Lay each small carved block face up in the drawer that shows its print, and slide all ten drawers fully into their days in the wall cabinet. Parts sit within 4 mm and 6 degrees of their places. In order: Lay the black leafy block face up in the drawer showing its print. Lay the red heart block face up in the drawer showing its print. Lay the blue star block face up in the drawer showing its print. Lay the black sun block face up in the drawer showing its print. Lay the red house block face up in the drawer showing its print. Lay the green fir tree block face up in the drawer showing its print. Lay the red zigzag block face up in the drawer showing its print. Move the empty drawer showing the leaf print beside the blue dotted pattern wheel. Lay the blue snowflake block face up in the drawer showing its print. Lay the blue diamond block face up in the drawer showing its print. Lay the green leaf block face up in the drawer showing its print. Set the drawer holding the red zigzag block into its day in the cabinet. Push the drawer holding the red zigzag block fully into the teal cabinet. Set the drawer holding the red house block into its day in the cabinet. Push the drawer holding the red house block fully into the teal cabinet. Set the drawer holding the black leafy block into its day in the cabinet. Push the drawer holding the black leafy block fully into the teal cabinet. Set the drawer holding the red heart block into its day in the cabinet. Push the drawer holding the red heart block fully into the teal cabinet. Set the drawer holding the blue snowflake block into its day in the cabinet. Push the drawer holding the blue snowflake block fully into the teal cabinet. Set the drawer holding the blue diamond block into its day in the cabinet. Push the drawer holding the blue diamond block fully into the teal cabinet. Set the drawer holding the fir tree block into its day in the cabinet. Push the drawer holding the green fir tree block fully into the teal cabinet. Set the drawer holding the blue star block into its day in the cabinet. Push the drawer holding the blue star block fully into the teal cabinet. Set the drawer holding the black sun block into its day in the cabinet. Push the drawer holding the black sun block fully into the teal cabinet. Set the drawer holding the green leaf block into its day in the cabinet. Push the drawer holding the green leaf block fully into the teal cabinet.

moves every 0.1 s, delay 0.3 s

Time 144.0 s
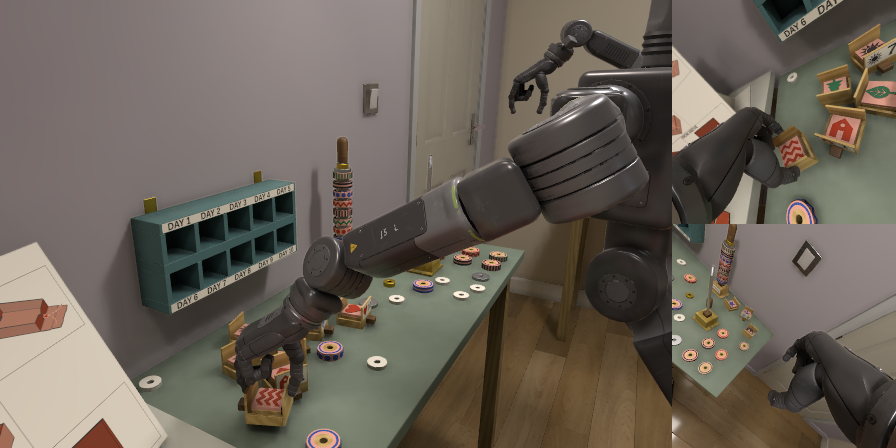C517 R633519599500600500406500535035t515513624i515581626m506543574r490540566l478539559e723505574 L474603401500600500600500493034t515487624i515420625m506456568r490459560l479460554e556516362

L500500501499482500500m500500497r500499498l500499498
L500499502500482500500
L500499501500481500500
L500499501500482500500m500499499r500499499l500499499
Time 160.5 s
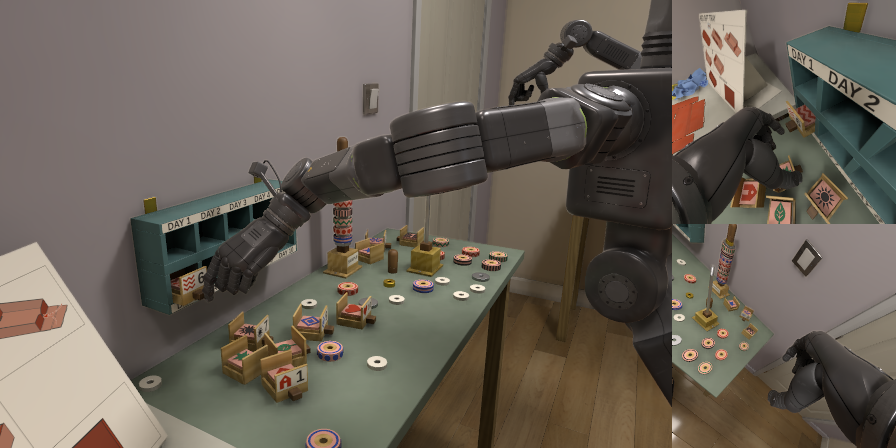C517 R633520599500600500406500535035t515513624i515581626m506543574r490540566l478539559e723506575 L452582441468591527563500577044t515494625i515413625m506457574r490460566l478461560e526515387

L494499504
L498499502
hold
hold
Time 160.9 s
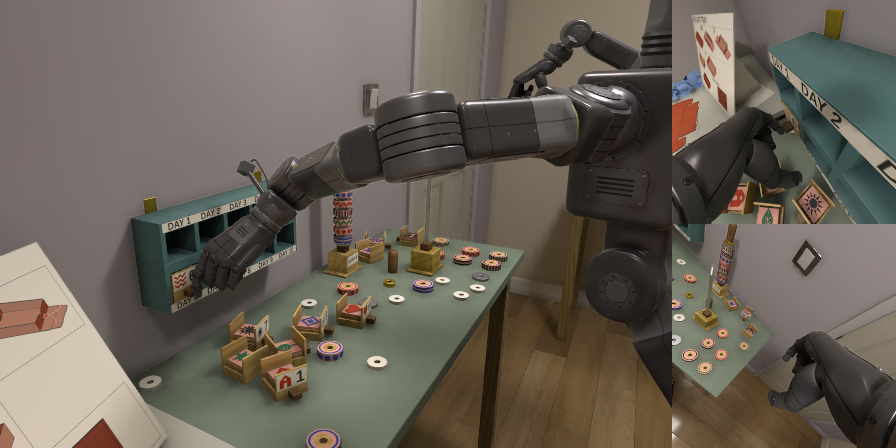C517 R633520599500600500406500535035t515513624i515581626m506543574r490540566l478539559e723506575 L447582444468591527563499578044t515494625i515413625m506457574r490460566l478461560e523513392

L510501494500501500500
L521504487500502500500
L530511478500505501500
L534518473501507501500e531513463
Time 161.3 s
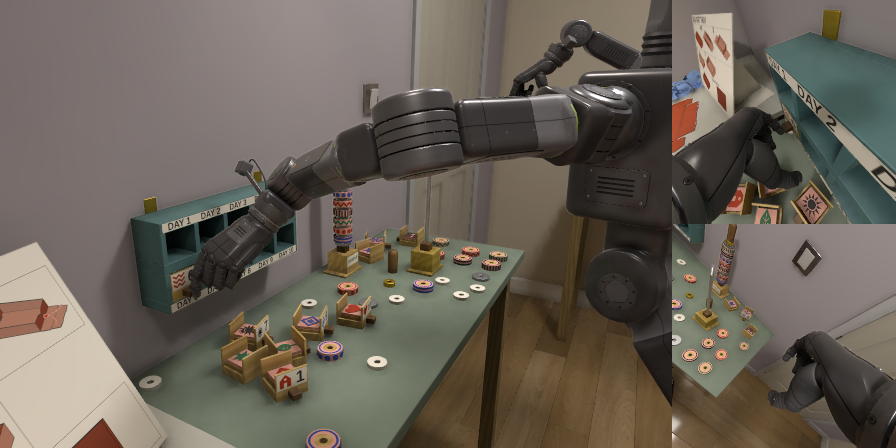C517 R633520599500600500406500535035t515513624i515581626m506543574r490540566l478539559e723506574 L447582445468591527563499578044t515494625i514413625m506457574r490460566l478461560e524514391

L536524470501509501500e535511462
L535526470501510502500e536506466
L534527470501511502500e539507468
L534526472502511501500
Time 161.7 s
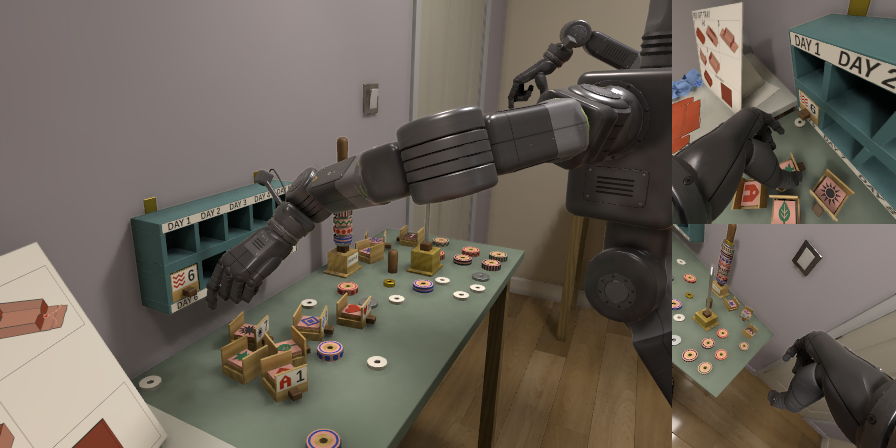C517 R633519599500600500406500535035t515513624i515581626m506543574r490540566l478539559e723506574 L459588436469590530569499573044t515494625i515413625m506457574r490460566l478461560e535519377

L535528471502510501500
L533526472501510501500
L525520479501508501500
L516512488501505500500
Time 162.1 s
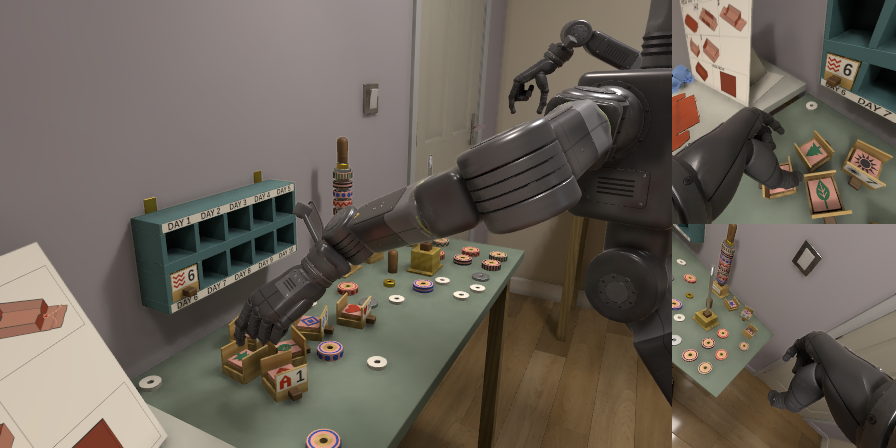C517 R633520599500600500406500535035t515513624i515581626m506543574r490540566l478539559e723506575 L472599423472589536579500562044t515494625i515413625m506457574r490460566l478461560e550521365

L507506495
L502502498500501500500
hold
hold
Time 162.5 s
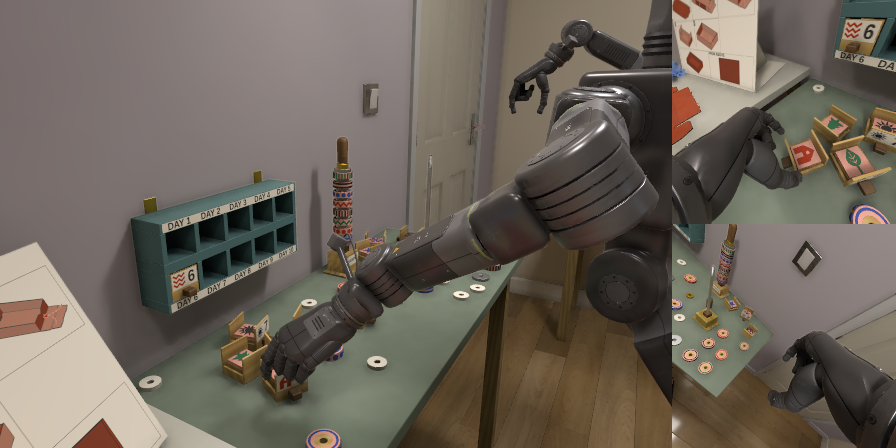C517 R633519599500600500406500535035t515513624i515581626m506543574r490540566l478539559e723506575 L482606416475588540584500554044t515494625i515413625m506457574r490460566l478461560e558521361

hold
L498507504
L495515508
L493521510
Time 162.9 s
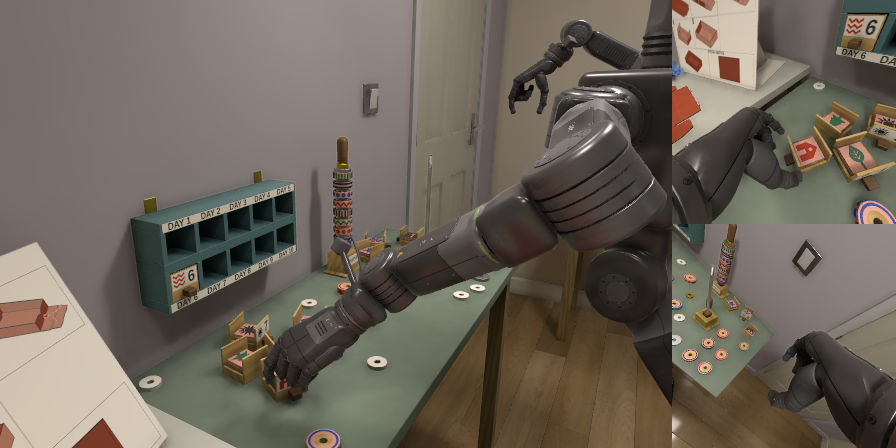C517 R633520599500600500406500535035t515513624i515581626m506543574r490540566l478539559e723506575 L482606415475588540584500554044t515494625i515413625m506457574r490460566l478461560e559521360

L494521509
L496517506e480499511
L497511504e477488512
L499506503e483489509
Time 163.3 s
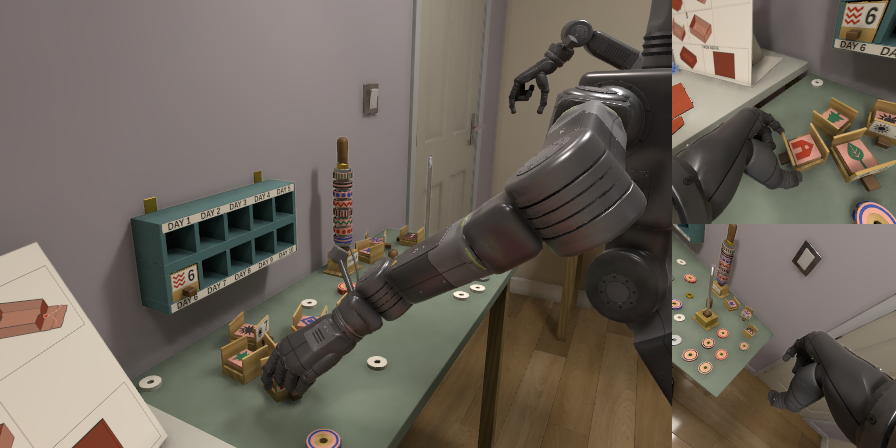C517 R633520599500600500406500535035t515513624i515581626m506543574r490540566l478539559e723506575 L480613418475588540584500554044t515494625i515413625m506457574r490460566l478461560e553525364

hold
hold
hold
hold
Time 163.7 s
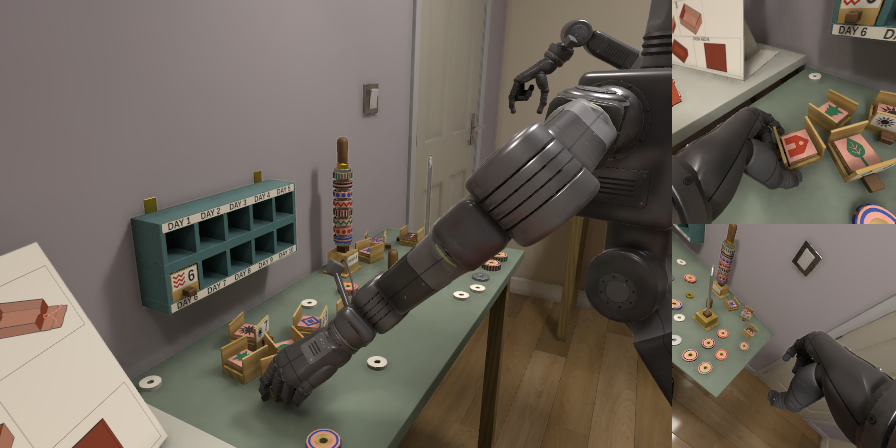C517 R633520599500600500406500535035t515513624i515581626m506543574r490540566l478539559e723506575 L479617419475588540584500554044t515494625i515413625m506457574r490460566l478461560e546522368

Lt500496500i500506500
L500499501t500490500i500511500
Lt500489500i500511500
Lt500491500i500501500
Lt500494499i501508499m500500499r500500499l500500499
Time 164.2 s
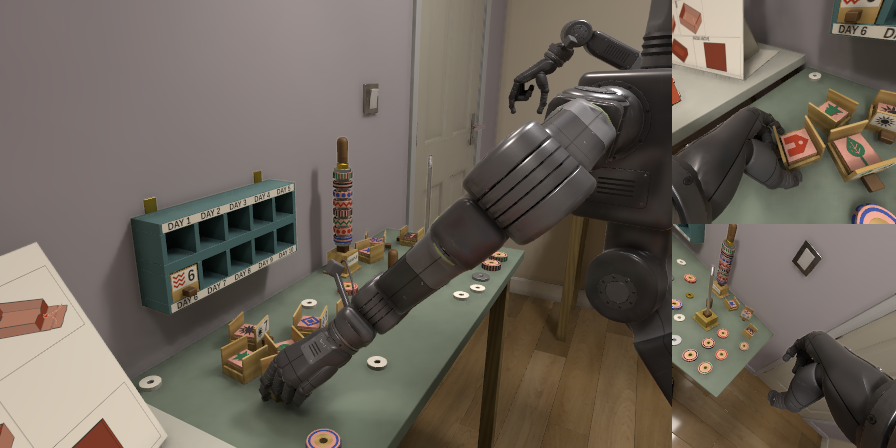C517 R633519599500600500406500535035t515513624i515581626m506543574r490540566l478539559e723506575 L479617419474588540584500554041t515492625i515416625m506457574r490460566l478461560e546522368

Lt501486498i502517497m500500497r500500497l501500497
Lt502480497i503526495
Li502523496m500500497r500500497l501499497
L500492501t501476496i502524495m500500497r500500497l501499497
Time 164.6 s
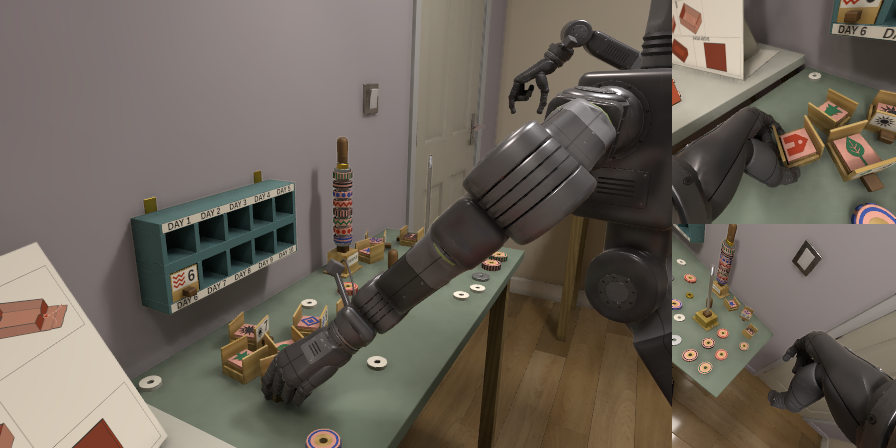C517 R633520599500600500406500535035t515513624i515581626m506543574r490540566l478539559e723506575 L479617419474588540584500554035t515488624i515419625m506457574r490460565l478461559e546522368

L500480501m500500497
L497466501500499500500m500500497r500500497l500500498
L493454503501496500500
L486449506502493501500t502476496m500500497r500499497l500500498
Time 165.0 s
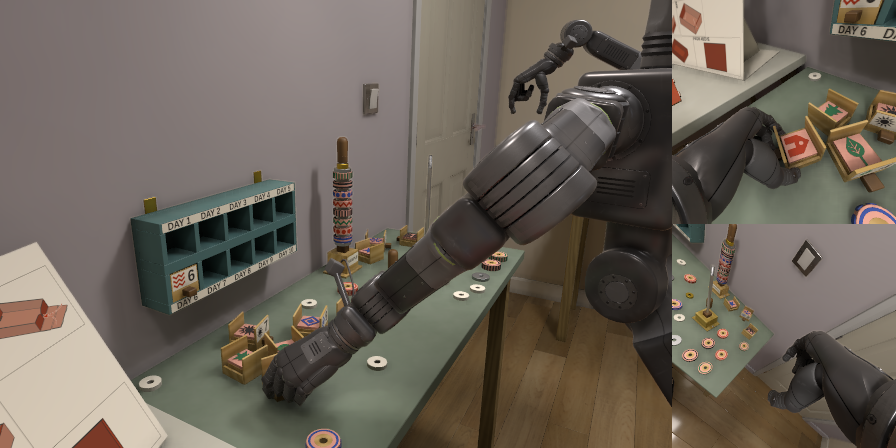C517 R633520599500600500406500535035t515513624i515581626m506543574r490540566l478539559e723506575 L479615419475588540584500554034t515488624i515421625m506457570r490460561l479460555e548521366

L479450509503489502500
L474453511503487503500m500500497l500499498
L470454513504485504500r499499498
L469455512503484504500
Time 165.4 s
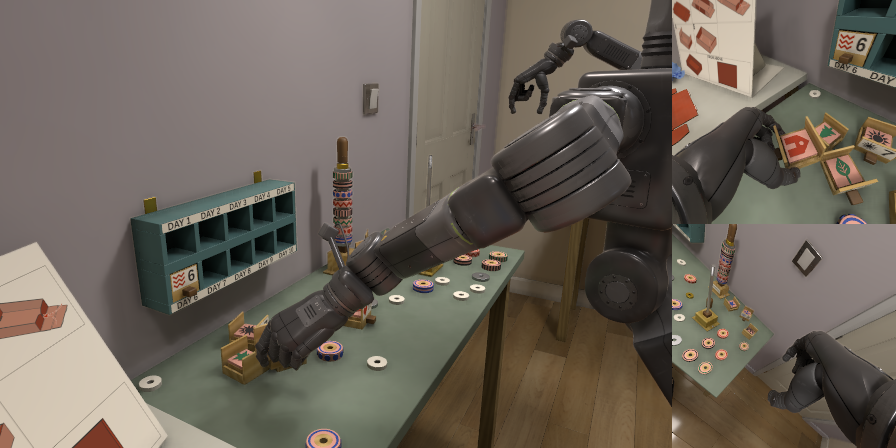C517 R633519599500600500406500535035t515513624i515581626m506543574r490540566l478539559e723506575 L475597420471587539580500559034t515488624i515421625m506457566r490459558l479460553e552517364

L469456512503484504500m500499499r500499499l500499499
L468458514503485504500
L465462516503486504500
L467471516502489503500
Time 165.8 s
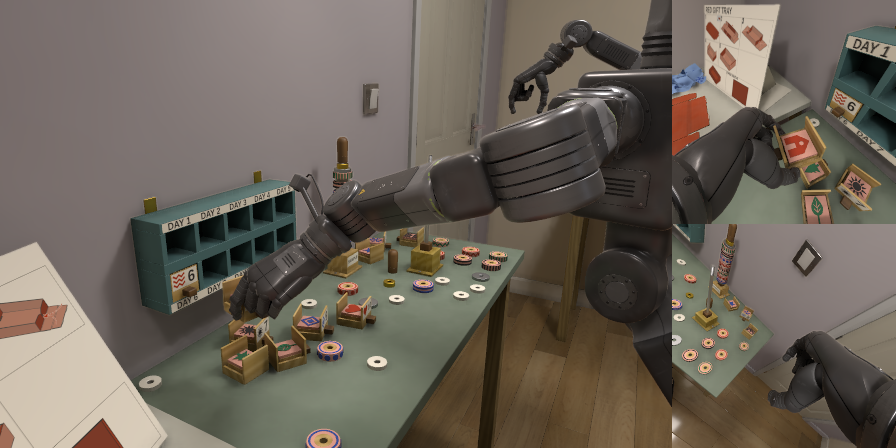C517 R633520599500600500406500535035t515513624i515581626m506543574r490540566l478539559e723506575 L463579425459584536566500575034t515488624i515421625m507457564r490458556l478459551e545517368

L475485514
L484495510
hold
hold
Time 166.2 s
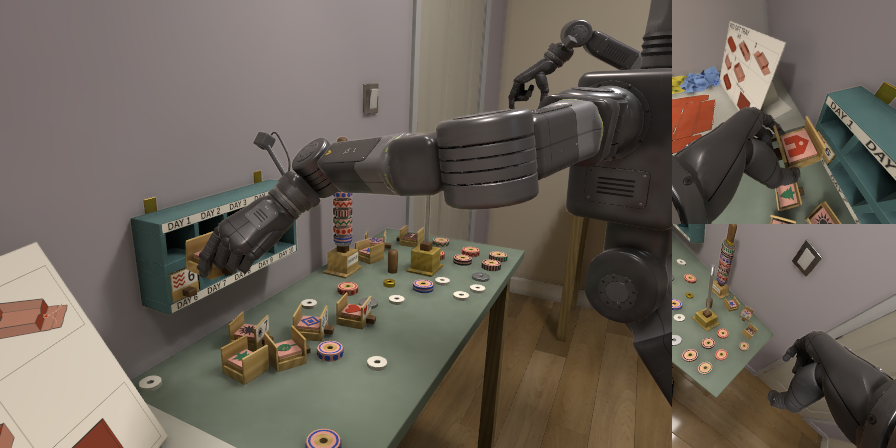C517 R633520599500600500406500535035t515513624i515581626m506543574r490540566l478539559e723506575 L450565430450581531553500585035t515488624i515421625m506456563r490458556l478458551e535516377

hold
hold
L500499501
hold
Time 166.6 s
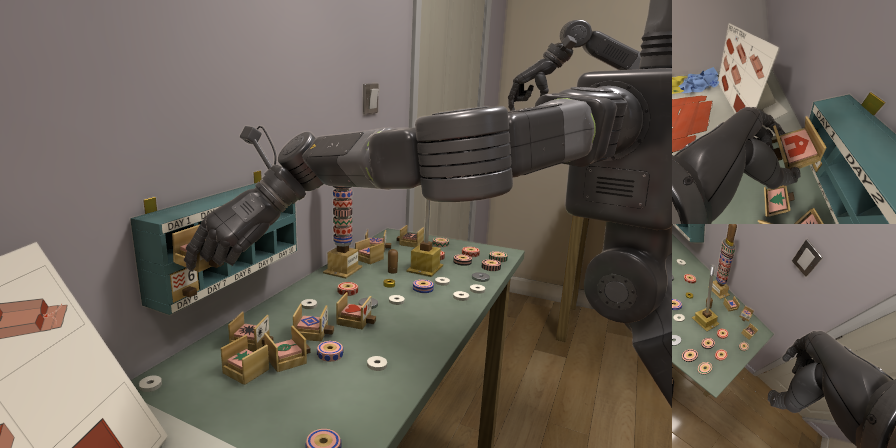C517 R633520599500600500406500535035t515513624i515581626m506543574r490540566l478539559e723506575 L447565432450581531552500585035t515488624i515421625m506456563r490458556l478458551e533516378

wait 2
L500499501
L498499502500500501500
L496499502501500501500
L495500503
L495500503
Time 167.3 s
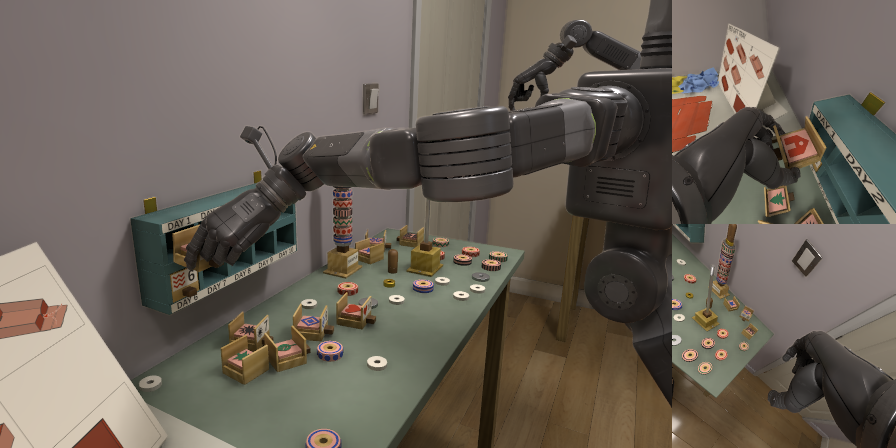C517 R633520599500600500406500535035t515513624i515581626m506543574r490540566l478539559e723506575 L447565432450581531552500585035t515488624i515421625m506456563r490458556l478458551e533516379

L496501504
L496502503
L496502503
L495499503499500498500
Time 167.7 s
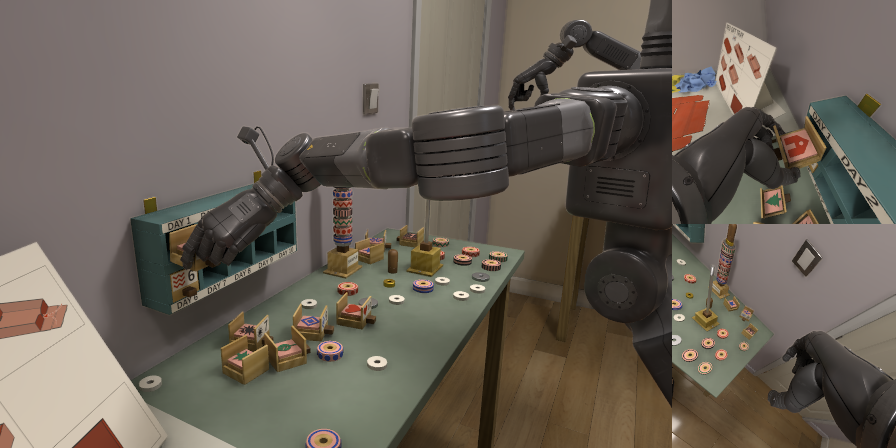C517 R633520599500600500406500535035t515513624i515581626m506543574r490540566l478539559e723506575 L445566433449580532552499585035t515488624i515421625m506456563r490458556l478458551e532516380

L495497504498500496500
L495496504497500496500
L495496504497500496500
L495496504
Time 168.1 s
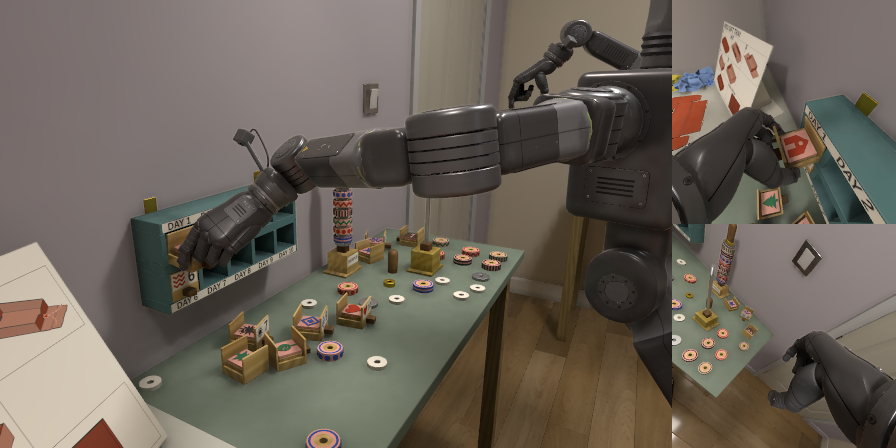C517 R633520599500600500406500535035t515513624i515581626m506543574r490540566l478539559e723506575 L443566434450581531552499585035t515488624i515421625m506456563r490458556l478458551e530516382

L495497504499500498500
L495498504
L495498504
L495498504499500499500
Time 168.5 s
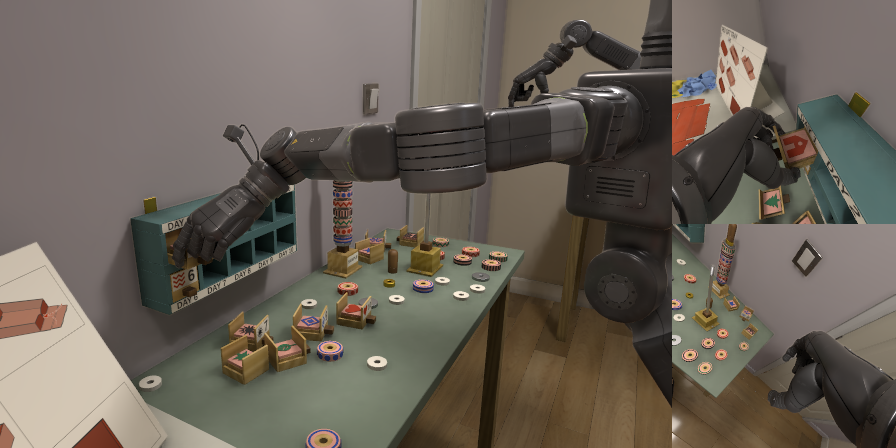C517 R633520599500600500406500535035t515513624i515581626m506543574r490540566l478539559e723506575 L441565436454584529552499585035t515488624i515421625m506456563r490458556l478458551e528515385

L495498504
L495498503
L496498503
hold
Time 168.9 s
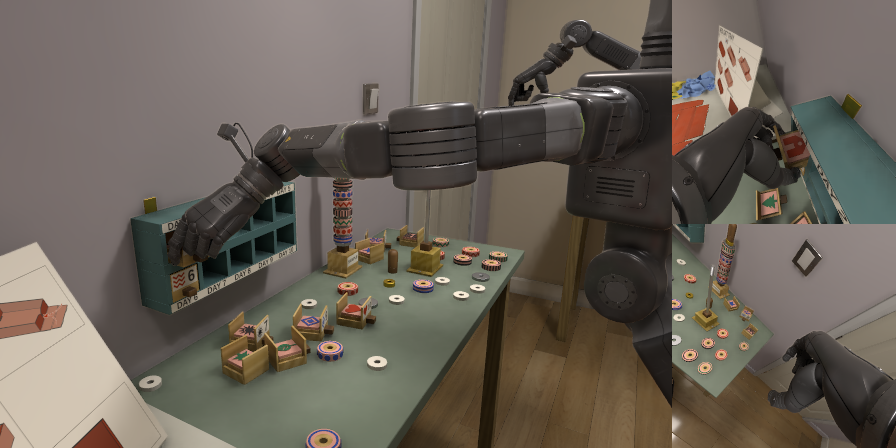C517 R633520599500600500406500535035t515513624i515581626m506543574r490540566l478539559e723506575 L439565437456585528552500585035t515488624i515421625m506456563r490458556l478458551e526515388

L500499501500500499500
hold
hold
hold
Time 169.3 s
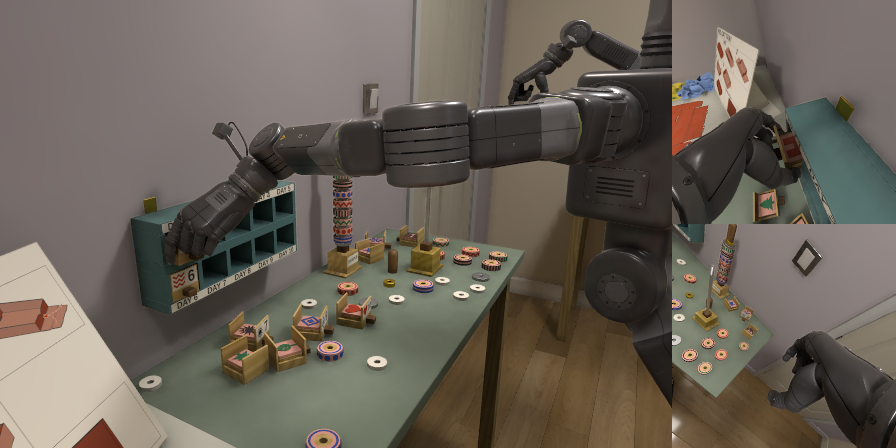C517 R633520599500600500406500535035t515513624i515581626m506543574r490540566l478539559e723506575 L438565438456585528552500585035t515488624i515421625m506456563r490458556l478458551e525515389

hold
hold
L501498500
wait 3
Lt502485498i501514498
L501500500t500497500i500502500
Lt500501500i500499500
Lt499501500i500499500
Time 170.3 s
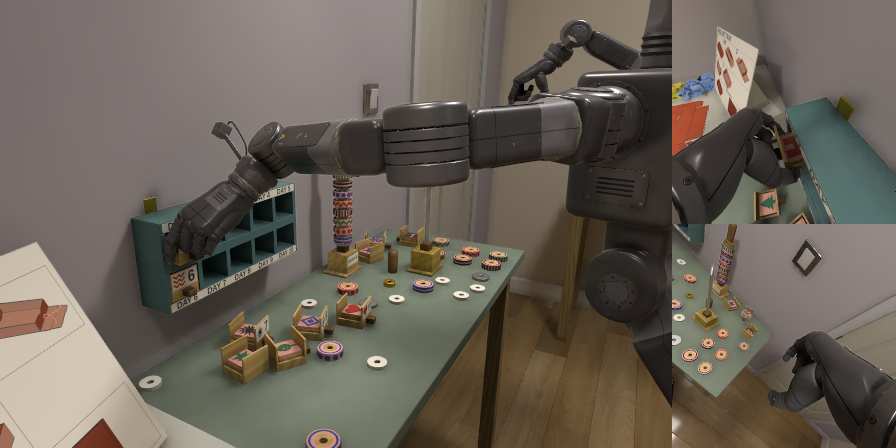C517 R633520599500600500406500535035t515513624i515581626m506543574r490540566l478539559e723506575 L438565438457586528552499585035t515488624i515421625m506456563r490458556l478458551e525515389

Lt500502500i500499500
Lt500502500i500498500
Lt500505500i500493500m500501503r500501502l500501502
Lt500504500m500500506r500501504l500501503
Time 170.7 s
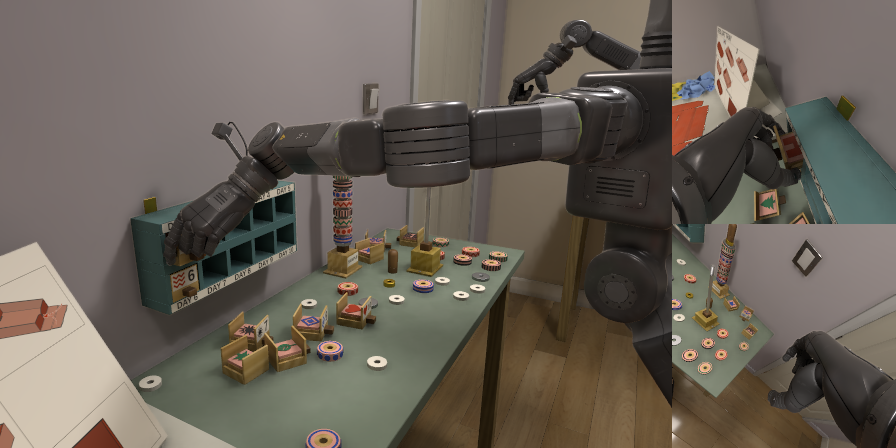C517 R633520599500600500406500535035t515513624i515581626m506543574r490540566l478539559e723506575 L438565438457586528552499585038t515491624i515419625m506456563r490458556l478458551e525515389

Lt500501500i500496500m500500506l501502506
Lm500500506r500501506l500501504
L504499498m500500505
L513498493500501500500r500500504l500500502
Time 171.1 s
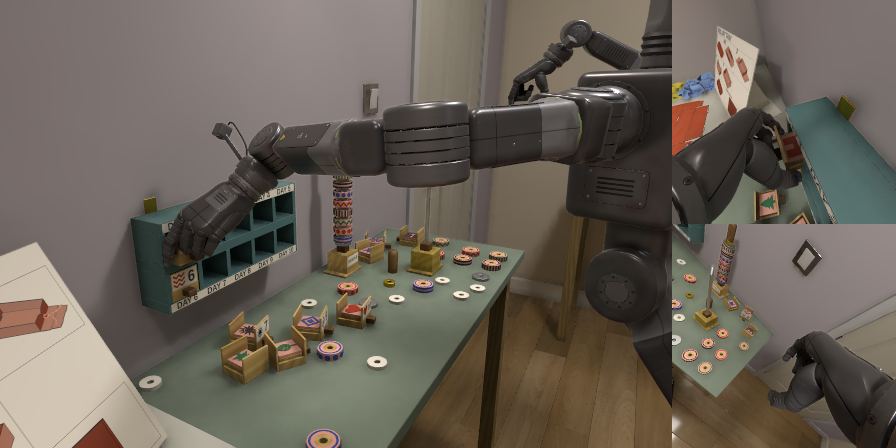C517 R633520599500600500406500535035t515513624i515581626m506543574r490540566l478539559e723506575 L438565438457586528552499585045t515495624i515413625m506456568r490459559l478460553e525515388

L523498490500503500500r500500502
L530498492500506500500m500500501r500500502
L531499499500509500500l501500502
L528499510500509500500e513505486
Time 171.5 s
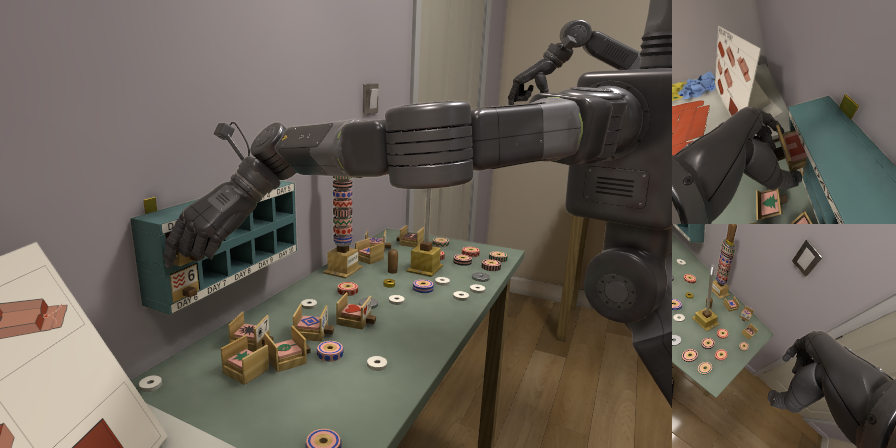C517 R633520599500600500406500535035t515513624i515581626m506543574r490540566l478539559e723506575 L441565436457586528553499585044t515494624i515413625m506456573r491460564l478461557e528515384

L520500517499507500500
L507499517499504500500
L495499513500502500500
L487500511
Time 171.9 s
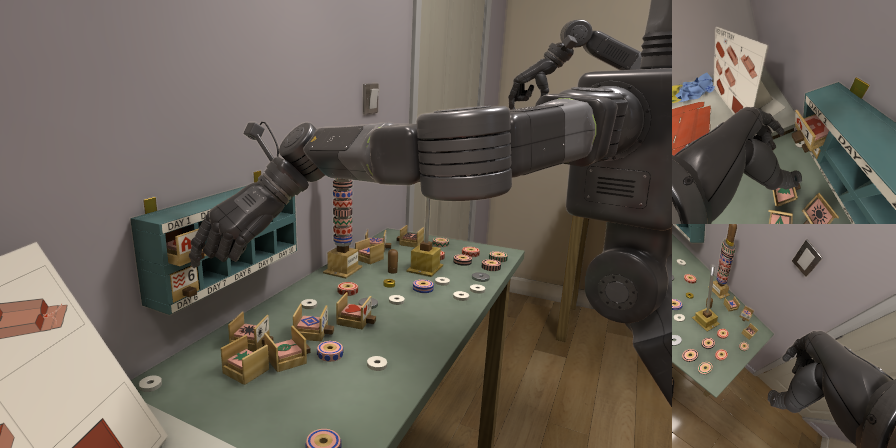C517 R633520599500600500406500535035t515513624i515581626m506543574r490540566l478539559e723507575 L453565437460586532562499578044t515494624i515413625m506456574r491460566l479461559e534517378

L484500510
L485499510
L488499507
L494499504
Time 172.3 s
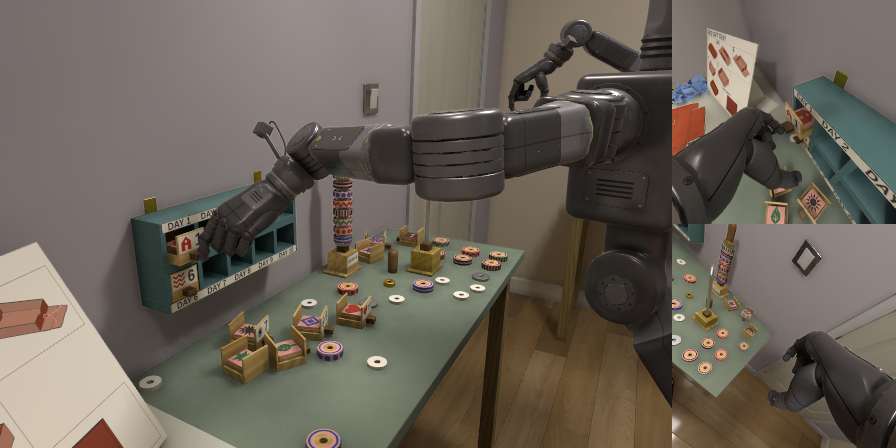C517 R633520599500600500406500535035t515513624i515581626m506543574r490540566l478539559e723507575 L451565442461586533564500577044t515494624i514413625m506456574r491460566l479461559e530516382

L498499502
Li501500500
hold
hold
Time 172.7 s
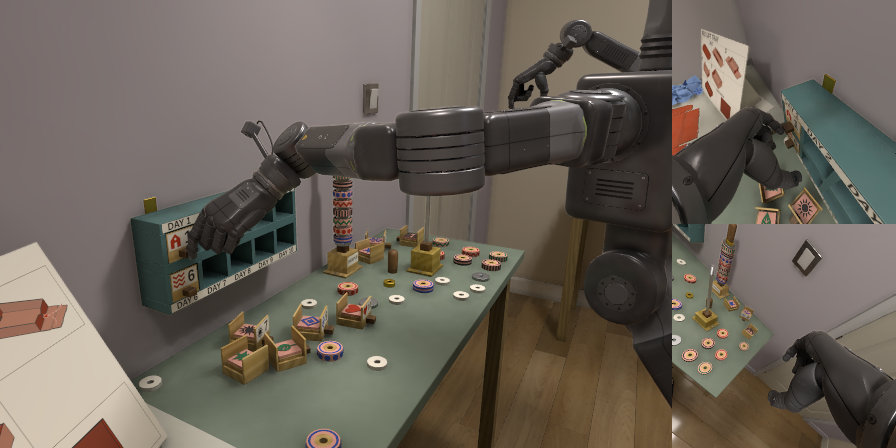C517 R633520599500600500406500535035t515513624i515581626m506543574r490540566l478539559e723507575 L447565444461586533564499577044t515494624i514413625m506456574r491460566l479461559e528516384

R491509501500502500500t500496500i500504500e499496501 L511500496499502500500i501500501e507494492
R482520502500504500500t500494500i500506500 L523501492499504499500
R472531502500505500500 L531505493497509497500
R466538502500506500500 L533509498496515495500
R462539503500505501500 L531509503495518495500
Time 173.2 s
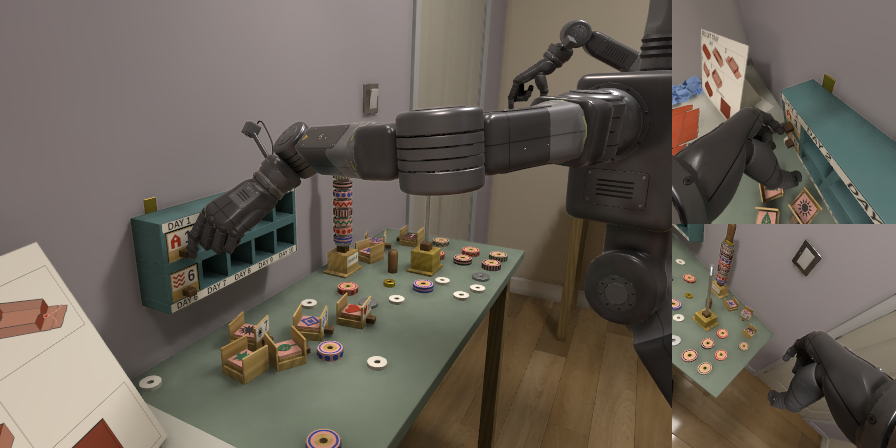C517 R631522599500600500407500536037t515511624i515583626m506543574r490540566l478539559e722506575 L449565443461586533565500576044t515494624i515413626m506456574r491460566l479461559e531514381

R462540503500504501500t500499500 L530510504494518495500
R463540503500503500500 L528510505494518496500i500500499
R463539503501502500500 L528509505494518496500
R463540503501502500500e469508511 L529509505493518496500
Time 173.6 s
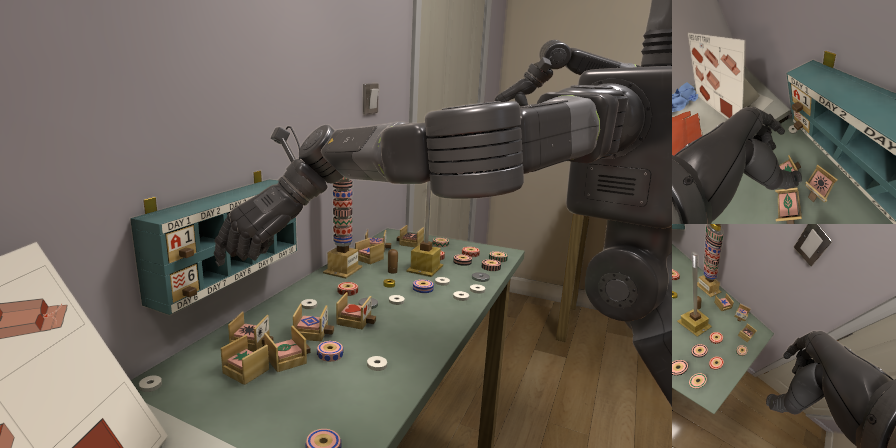C517 R617537600500600500410500543043t515507624i515587626m506543574r490540566l478539559e713509580 L463568442473590535579500562044t515494624i515413626m506456574r491460566l479461559e537515374

R463540503e466509510 L529509505493518497500
R463540503500501501500e467511508 L529510505493518497500
R463540503500501501500 L529510505493517497500e510498492
R463539503 L530509506493517498500e510498492
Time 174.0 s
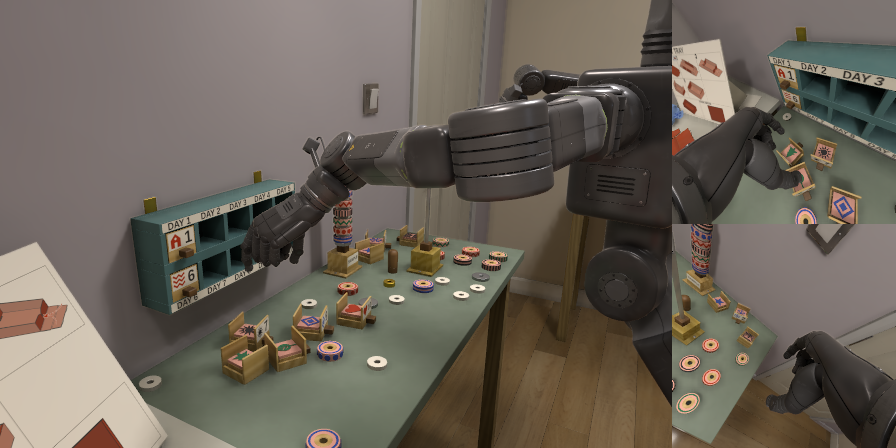C517 R602553601501600500411501546044t515506624i515587626m506543574r490540566l478539559e700512585 L474573444486594531592500540044t515494624i515413625m506456574r491460566l479461559e542514370

R463540503 L530510505493518499500e511500492
R463538503 L529509505493518499500
R463539503501501500500 L530510506493518499500
R463540503 L530510506493517499500
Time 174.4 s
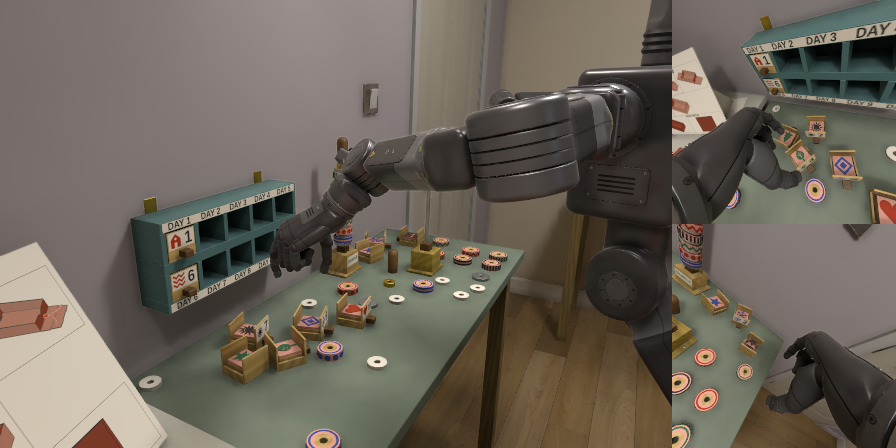C517 R587569602500600500411500546044t515506624i515587626m506543574r490540566l478539559e685519588 L487577445496597524599500517044t515494624i515413625m506456574r491460566l479461559e546513367

R463540503500501501500e460520493 L530510506493517500500
R463540503500501501500e459520490 L530509506493518501500
R465537503e460518488 L531509506493518501500
R474529503 L531510505493517502500
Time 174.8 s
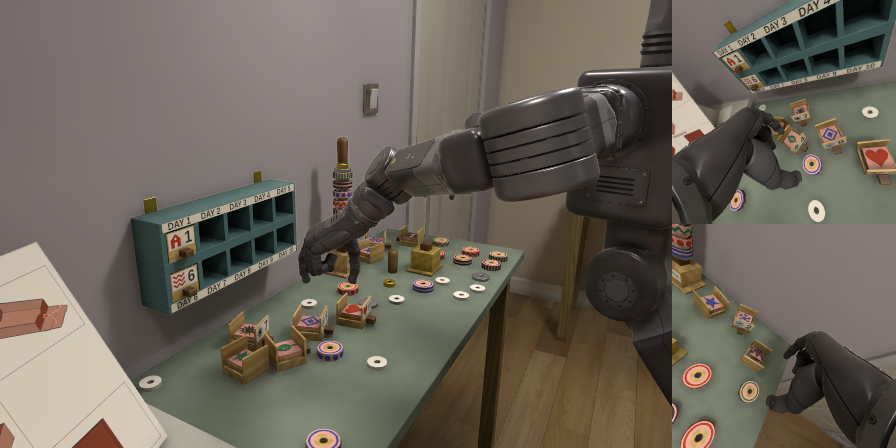C517 R571585603501600500412501547044t515506624i515587626m506543574r490540566l478539559e669527586 L499582447501599514600500492044t515494624i515413625m506456574r491460566l479461559e548512366

R483518503 L530509505493517502500
R493508502 L524506504495513502500
R498502501 L517504504497509501500
hold
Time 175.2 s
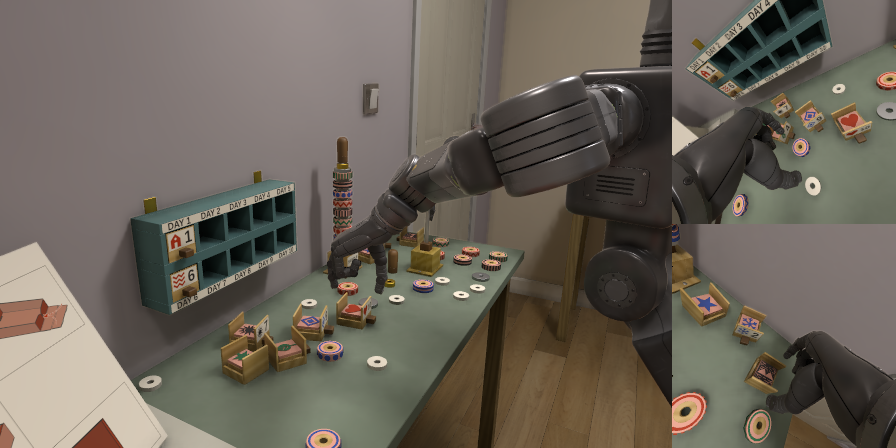C517 R559599604500600500412501548044t515506624i515587626m506543574r490540566l478539559e656533582 L510586448501600504595500468044t515494624i515413625m506456574r491460566l479461559e549510366

L503500501
hold
L501499500500500500500
hold
